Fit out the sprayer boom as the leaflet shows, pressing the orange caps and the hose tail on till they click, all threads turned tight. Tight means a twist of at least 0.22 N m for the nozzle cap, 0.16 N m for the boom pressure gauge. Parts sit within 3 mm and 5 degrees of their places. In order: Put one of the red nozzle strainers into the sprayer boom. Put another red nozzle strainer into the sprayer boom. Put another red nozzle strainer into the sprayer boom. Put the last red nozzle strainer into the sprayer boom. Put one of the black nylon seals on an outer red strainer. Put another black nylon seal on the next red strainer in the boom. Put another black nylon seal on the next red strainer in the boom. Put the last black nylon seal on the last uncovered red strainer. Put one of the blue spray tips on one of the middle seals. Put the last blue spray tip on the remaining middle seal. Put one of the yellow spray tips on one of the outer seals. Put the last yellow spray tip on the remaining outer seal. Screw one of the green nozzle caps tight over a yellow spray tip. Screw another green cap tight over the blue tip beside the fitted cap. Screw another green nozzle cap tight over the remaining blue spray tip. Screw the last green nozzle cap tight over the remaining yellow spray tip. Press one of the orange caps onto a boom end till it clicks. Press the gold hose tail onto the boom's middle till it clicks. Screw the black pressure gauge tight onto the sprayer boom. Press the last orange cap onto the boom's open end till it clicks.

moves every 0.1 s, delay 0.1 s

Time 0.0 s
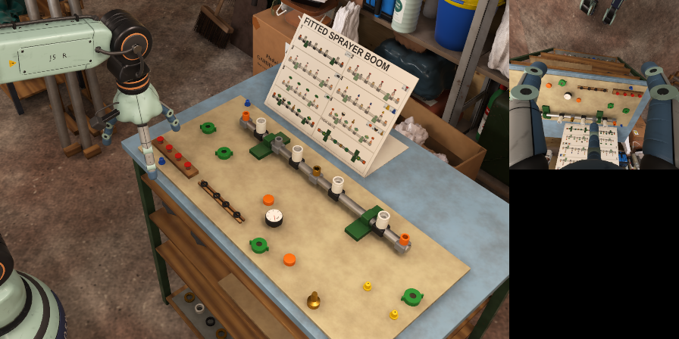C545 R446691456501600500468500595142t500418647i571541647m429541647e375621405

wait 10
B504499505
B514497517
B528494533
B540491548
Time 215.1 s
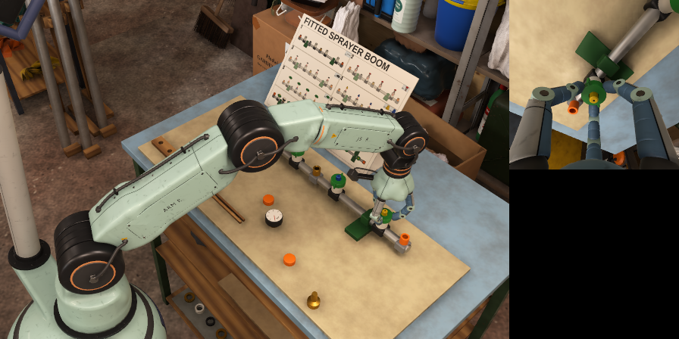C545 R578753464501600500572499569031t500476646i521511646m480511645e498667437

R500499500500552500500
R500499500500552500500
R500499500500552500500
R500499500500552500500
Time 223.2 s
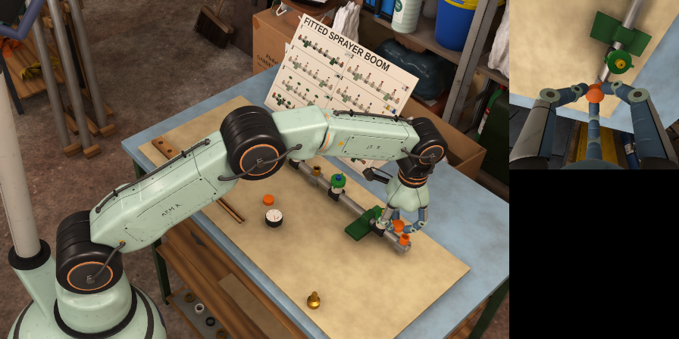C545 R582745450500600500586500551023t500482646i517510646m482510646e500665430

R513501502m516492491
R506501501
hold
hold
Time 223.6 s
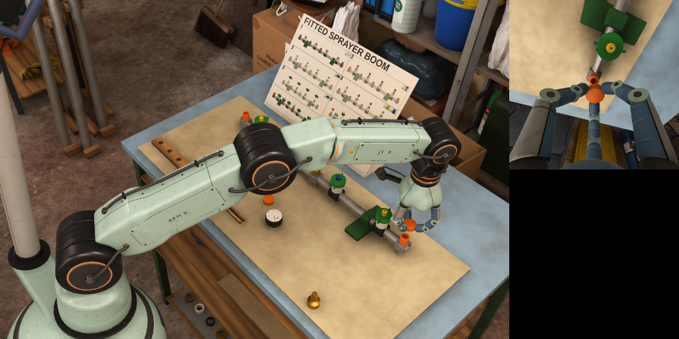C545 R589745451501600500586499551023t500482646i518510646m483511646e505675431

hold
R500505500
R499511500
R499517500
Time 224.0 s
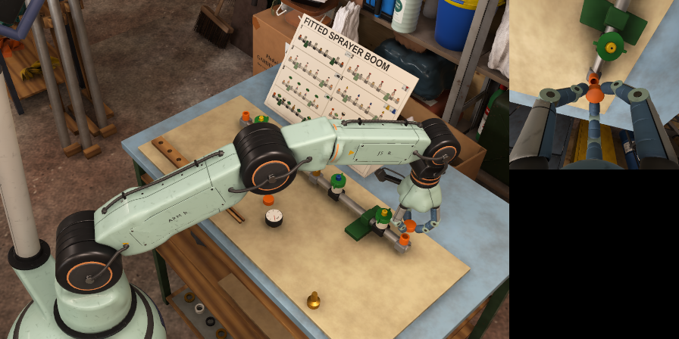C545 R589747451501600500586499551023t500482646i518510646m483511646e505675431

R498518500
R499516500
R500513500
R500509500
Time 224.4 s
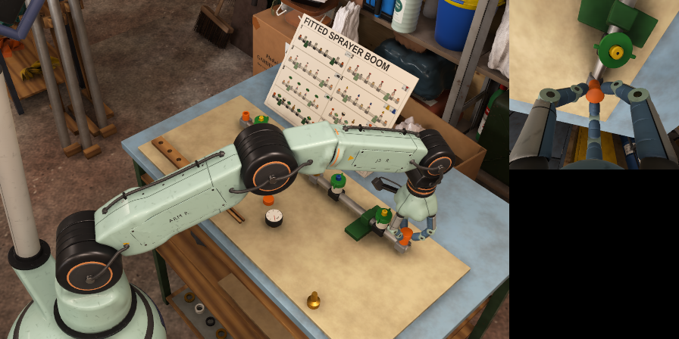C545 R589754451501600500586499551023t500482646i518510646m483511646e505676431

R500506500
Rt500510495i484492492m515490492
hold
R500504500m513490493
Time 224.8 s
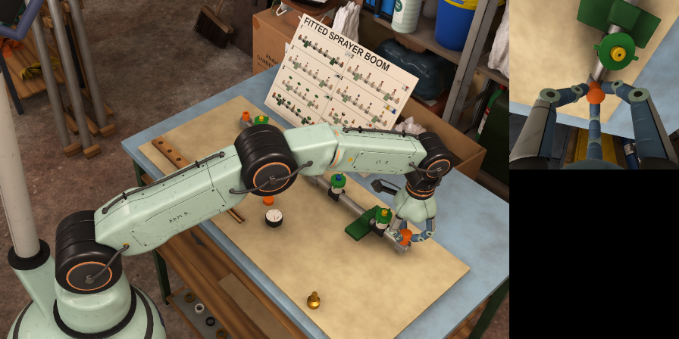C545 R589755451501600500586499551023t500483646i519510646m484511645e505677431

Ri482493491
hold
R500503499500500500500
R500502498
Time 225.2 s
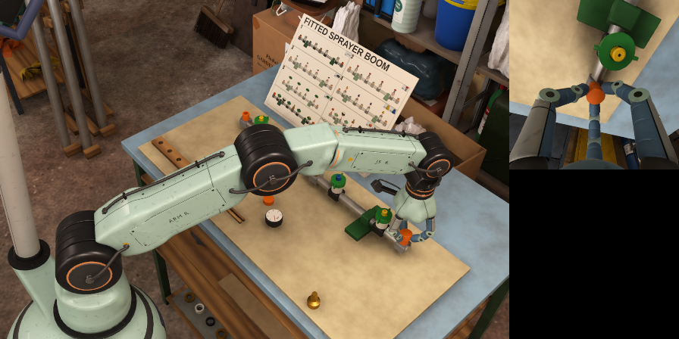C545 R589755451501600500586499551023t500483645i518511646m483511645e505676431

R500499498
R500498498i484491492m516492493
R500499497
hold
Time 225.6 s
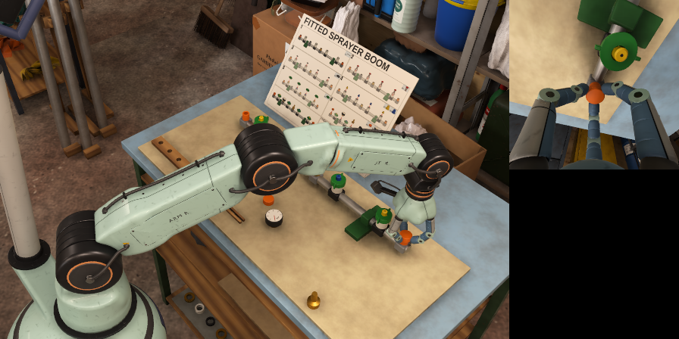C545 R589756451501600500586499551023t500482646i517511646m482510646e505676431

R500500498
R500500499
R500501500
R500501500
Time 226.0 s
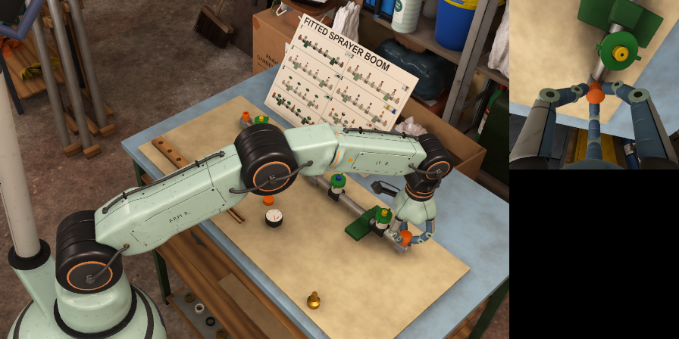C545 R589756451501600500586499551023t500483645i518511646m483511646e505676431

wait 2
Rt500519490i474485483m526486483
R500501500t500530481i463478468m537479469
R500503500t500531479i461478465m539478466
R500506500t500531479
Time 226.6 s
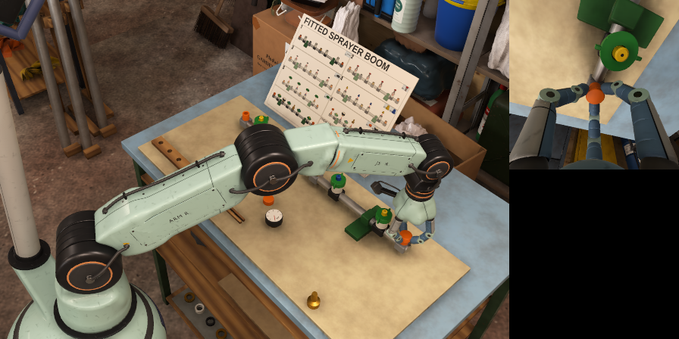C545 R589756451501600500586499551022t500483645i517510645m483510645e505676431

R500508500
R500509500i461479467
R500512500m538477466
R500514500
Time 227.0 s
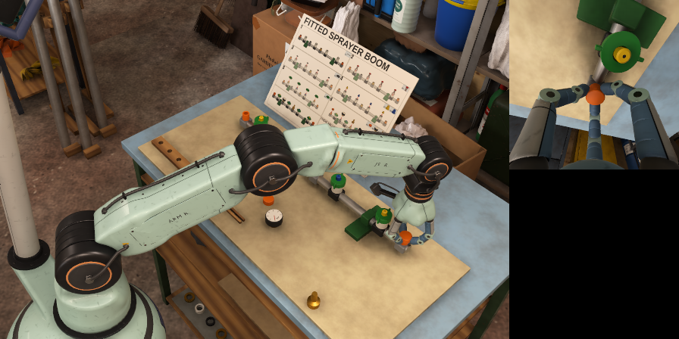C545 R589757451502600500586498551021t500484645i517510645m484511645e505676431

R500515500
R500516500
hold
hold
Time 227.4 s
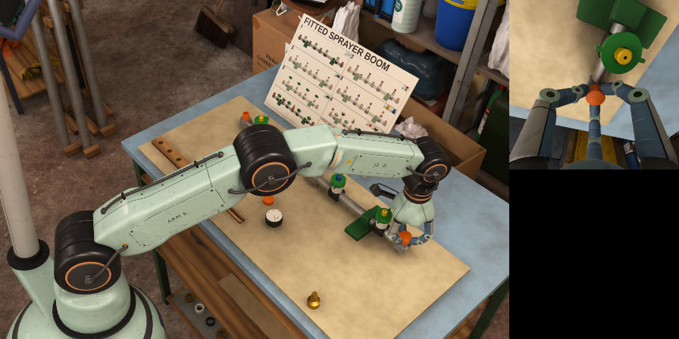C545 R589758451502600500586498551021t500484645i517510644m484511645e505676431

R500512500
R501508500
R501504500
R500501500
R500499500
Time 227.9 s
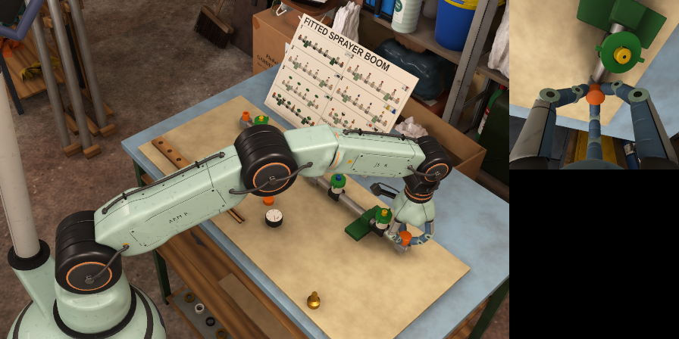C545 R589757451501600500586499551021t500484645i517510645m484511645e505677431

R501498500
R501497500
hold
R500498500
hold
